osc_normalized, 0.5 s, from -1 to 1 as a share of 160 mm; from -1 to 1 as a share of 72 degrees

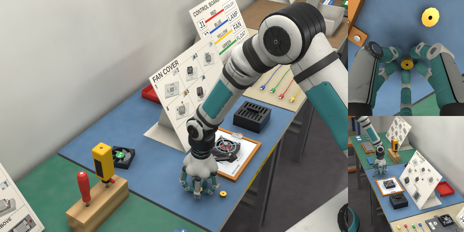R 537 73 16, 0 0 -100, -13 99 0, 32, tips 0 -24 146, 23 -7 147, 14 20 146, -14 19 147, -23 -7 147. Base. Camera -108 618 922, 66 -46 -59, -58 -82 -1

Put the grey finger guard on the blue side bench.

[0.012, -0.026, 0.125, 0.008, -0.014, -0.102, 0.59, 0.000, 0.000, 0.000, 0.000, 0.000, 0.000, 0.000, 0.000, 0.000, 0.000, 0.000, 0.000, 0.000, 0.000, 0.000, 0.000, 0.000, 0.000]
